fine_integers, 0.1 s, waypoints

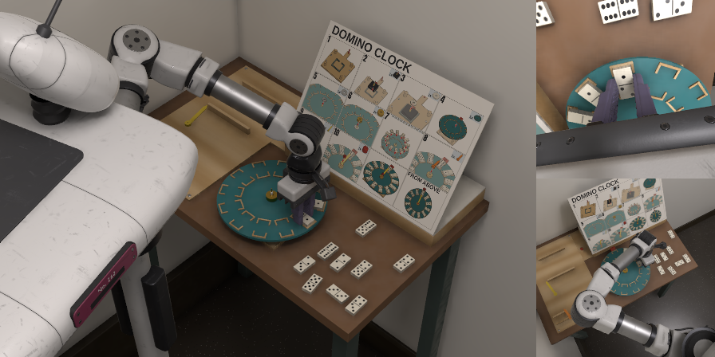R 625 -175 45, 0 0 -100, -96 27 0, 21. Base. Camera -527 -735 1422, 62 35 -70, 47 -88 -2
62493,-17508,4517,18959,-25045,-13,2090,0,0,0

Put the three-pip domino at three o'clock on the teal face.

62495,-17507,4517,18873,-25084,-13,2890,-60,-20,-1
